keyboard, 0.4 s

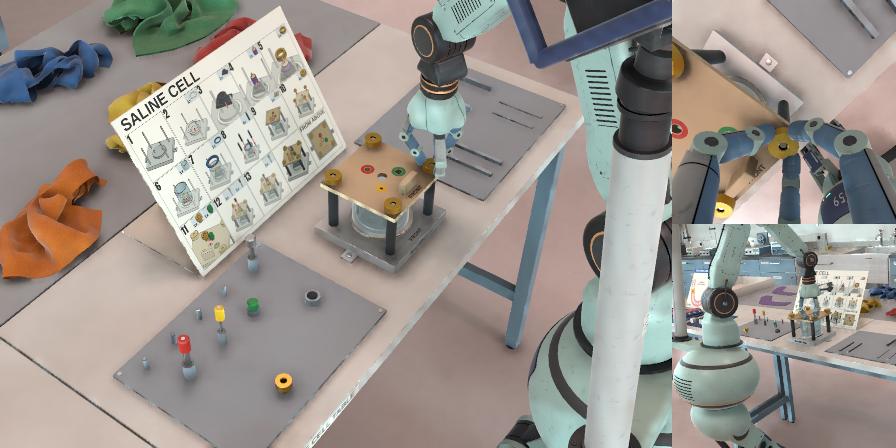R 156 971 1132, 0 100 1, 89 0 -45, 21, tips 0 -18 146, 16 4 145, -14 17 146. Base. Camera 1100, 0 70 71, 100 1 0

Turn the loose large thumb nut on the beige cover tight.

> r21 z7 thumb -1 -24 10 index 31 -3 13 middle -19 34 17
